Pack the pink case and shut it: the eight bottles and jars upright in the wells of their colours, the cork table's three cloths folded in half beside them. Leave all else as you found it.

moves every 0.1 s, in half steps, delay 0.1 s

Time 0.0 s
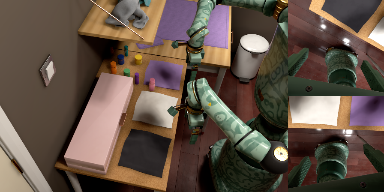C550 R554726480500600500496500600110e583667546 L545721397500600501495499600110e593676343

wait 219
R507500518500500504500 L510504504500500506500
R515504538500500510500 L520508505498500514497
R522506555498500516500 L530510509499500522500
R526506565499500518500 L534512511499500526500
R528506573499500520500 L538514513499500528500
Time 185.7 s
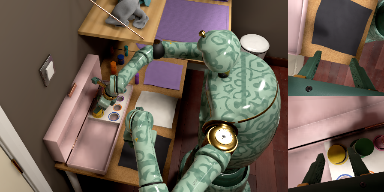C550 R447758453451586513527501596048e516713505 L499736385503599516598500479060e517702310

R519486580
R519496586502498499503
R520500586
R519500586
R519500586
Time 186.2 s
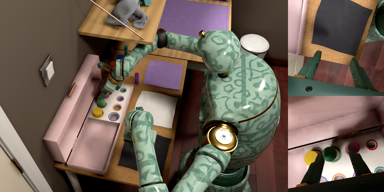C550 R453754475451586512525500597051e524712527 L499736385503599516598500479060e517702310

R519500586499498498500
R520500586
R520500586500498500503
R519500586
R519498586
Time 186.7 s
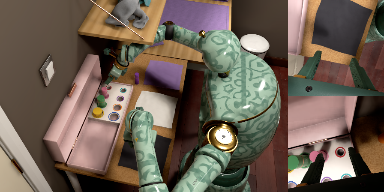C550 R457754496451587511523500597054e534714541 L499736385503599516598500479060e517702310

R518498584
R520500584502498499500
R520500584
R518498584500498500503
R518498584
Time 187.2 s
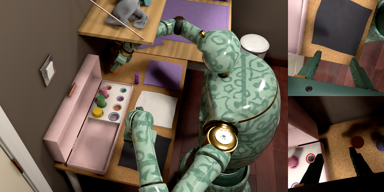C550 R462754519451587511522500598054e548715553 L499736385503599516598500479060e517702310

R520500584e551494530
R519500582
R516502579
R514514567500498500500
R513522555
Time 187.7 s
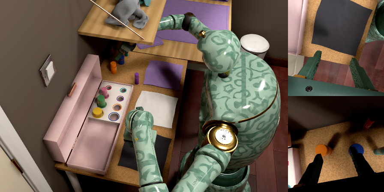C550 R468755543451587510521500598057e563715562 L499736385503599516598500479060e517702310

R511524541
R507520529
R505512515
hold
hold
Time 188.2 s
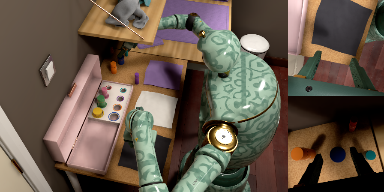C550 R470760551451587510520500598057e566716563 L499736385503599516598500479060e517702310

hold
hold
hold
hold
hold
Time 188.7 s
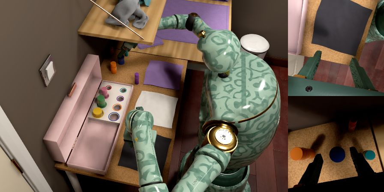C550 R470760551451587510521500598057e566716563 L499736385503599516598500479060e517702310

hold
R500508500
R497518499501500502497
R496526499
R496528499500502500497
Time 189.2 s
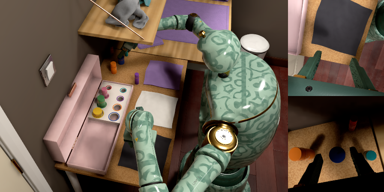C550 R469763551451586510521500598054e566717562 L499736385503599516598500479060e517702310

R498528501500502500500
R497526499
R498520501
R500516500
R500508500
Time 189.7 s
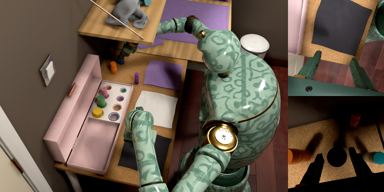C550 R468769551451586511521500598053e565720562 L499736385503599516598500479060e517702310

hold
hold
R502498499500500500494
hold
hold
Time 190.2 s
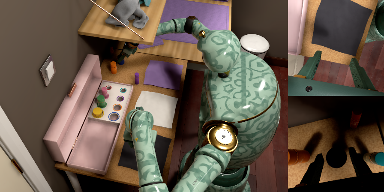C550 R468770551451587511521500598047e565720562 L499736385503599516598500479060e517702310

R500500500500500500494
hold
R502498499500500500494
R502498499
hold
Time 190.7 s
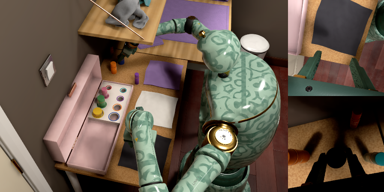C550 R468770551451587511521500598039e565720562 L499736385503599516598500479060e517702310

hold
R500498500500500500494
hold
hold
R502498499
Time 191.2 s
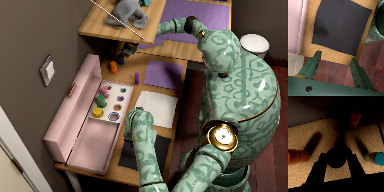C550 R468770551451587511521500598039e565720562 L499736385503599516598500479060e517702310

hold
hold
R502482499
R502462499
R508446493
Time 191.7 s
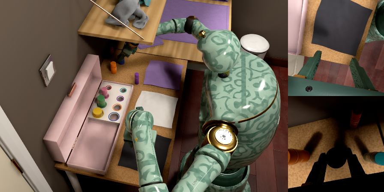C550 R468769551451587511521500598039e565720562 L499736385503599516598500479060e517702310

R521444485
R539460471
R552482459
R550496445500498500500
R538500434e509494503
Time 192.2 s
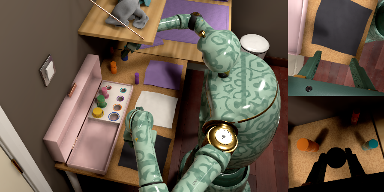C550 R475758545451586511522500598039e570715564 L499736385503599516598500479060e517702310

R521502426499498498500e484494497
R505502421
R494500420500496500500
R490498421500496500500
R491498423
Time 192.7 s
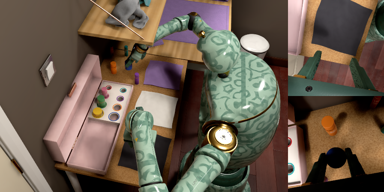C550 R479759526451586510520500598039e565715562 L499736385503599516598500479060e517702310

R490500421500498500500
R488500422500496500500
R486498423
R486498423
R487498424500498500500
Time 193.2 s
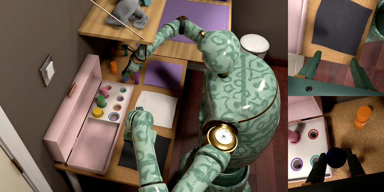C550 R476759505451586509517500598039e550716555 L499736385503599516598500479060e517702310

R489500424
R488500422498496501500
R486498423
R486498423500498500500
R486498423500498500500
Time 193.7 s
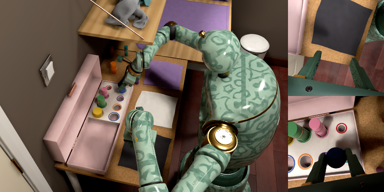C550 R472759484450586508515500599039e535716542 L499736385503599516598500479060e517702310

R486498423
R487498424500498500500
R489498424
R487498424501498502500
R488498428499496503500
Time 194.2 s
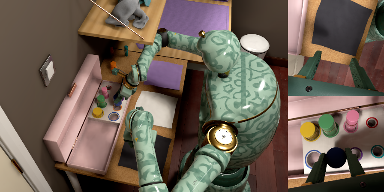C550 R468759464451587508514499599039e523715526 L499736385503599516598500479060e517702310

R491500436
R492504448
R494514468
R498522488
R501516497
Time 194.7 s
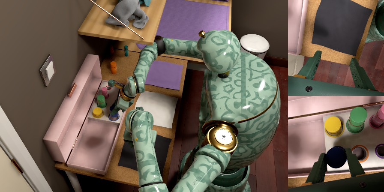C550 R465761449450586507513500599039e518717512 L499736385503599516598500479060e517702310

R502504499
hold
hold
hold
hold
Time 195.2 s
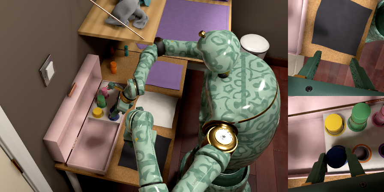C550 R465763448450586506513500599039e518717512 L499736385503599516598500479060e517702310

hold
hold
hold
hold
hold
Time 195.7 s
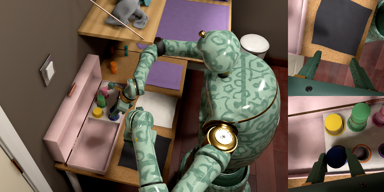C550 R465763448450586506513500599039e518717512 L499736385503599516598500479060e517702310

hold
hold
hold
hold
hold
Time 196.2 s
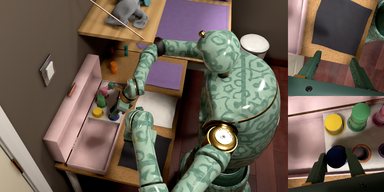C550 R465763448450586506513500599039e518717512 L499736385503599516598500479060e517702310

hold
hold
R500500500
R500504500
R500508500
